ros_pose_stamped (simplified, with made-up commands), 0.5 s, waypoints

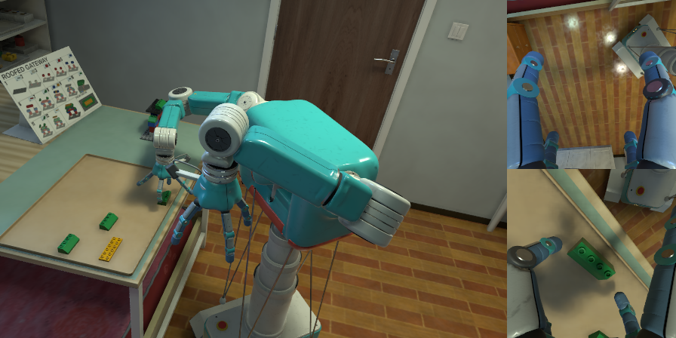R 352 -287 807, -1 0 -100, 56 83 0, 89, tips 0 -51 123, 96 0 109, 0 52 123, -93 0 111. L 451 314 1179, 0 0 -100, 1 -100 0, 126, tips 0 73 123, 73 0 123, 0 -73 123, -73 0 123. Base. Camera 709 817 1702, -45 -70 -55, -88 46 14
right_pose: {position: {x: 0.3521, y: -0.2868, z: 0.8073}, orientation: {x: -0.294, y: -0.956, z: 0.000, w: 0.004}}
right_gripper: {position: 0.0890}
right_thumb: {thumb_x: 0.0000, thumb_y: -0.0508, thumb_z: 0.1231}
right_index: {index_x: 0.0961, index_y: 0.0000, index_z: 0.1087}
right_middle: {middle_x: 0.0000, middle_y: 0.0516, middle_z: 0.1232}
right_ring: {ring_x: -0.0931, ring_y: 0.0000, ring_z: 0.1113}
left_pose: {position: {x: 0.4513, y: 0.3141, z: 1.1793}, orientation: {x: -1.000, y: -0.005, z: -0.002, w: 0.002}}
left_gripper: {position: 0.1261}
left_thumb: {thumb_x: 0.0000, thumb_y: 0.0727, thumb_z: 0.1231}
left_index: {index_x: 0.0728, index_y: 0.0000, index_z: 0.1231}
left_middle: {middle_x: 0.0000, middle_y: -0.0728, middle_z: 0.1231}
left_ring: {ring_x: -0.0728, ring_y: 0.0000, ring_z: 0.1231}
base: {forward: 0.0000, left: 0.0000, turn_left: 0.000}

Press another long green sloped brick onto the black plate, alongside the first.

right_pose: {position: {x: 0.3524, y: -0.2863, z: 0.7838}, orientation: {x: -0.294, y: -0.956, z: 0.000, w: 0.004}}
right_gripper: {position: 0.0589}
right_thumb: {thumb_x: 0.0000, thumb_y: -0.0397, thumb_z: 0.1231}
right_index: {index_x: 0.0954, index_y: 0.0000, index_z: 0.1090}
right_middle: {middle_x: 0.0000, middle_y: 0.0302, middle_z: 0.1233}
right_ring: {ring_x: -0.0967, ring_y: 0.0000, ring_z: 0.1080}
left_pose: {position: {x: 0.4513, y: 0.3142, z: 1.1794}, orientation: {x: -1.000, y: -0.005, z: -0.002, w: 0.002}}
